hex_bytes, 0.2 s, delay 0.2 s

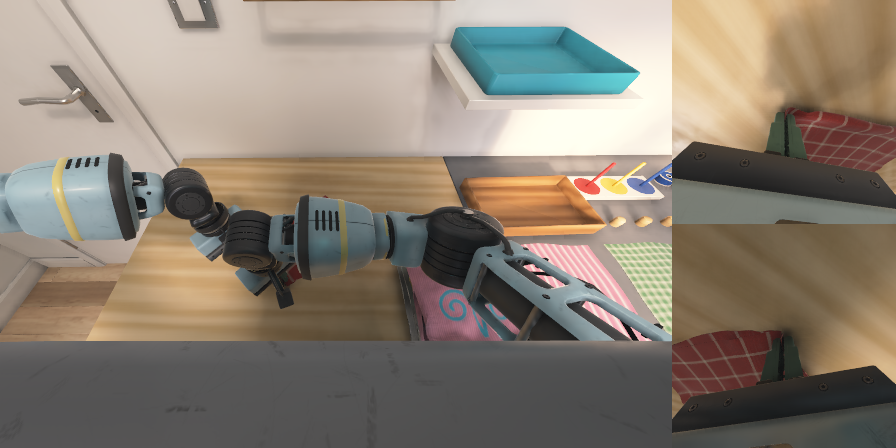R -125 518 211, 2 99 11, -71 9 -70, 4. L -213 512 266, 21 97 -8, 69 -9 72, 2. Base. Head 0 55. Camera 532, 0 82 57, 100 0 0

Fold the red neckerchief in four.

80980178A7F57F6800F1D7F48187AF800800800FFF800800800800800
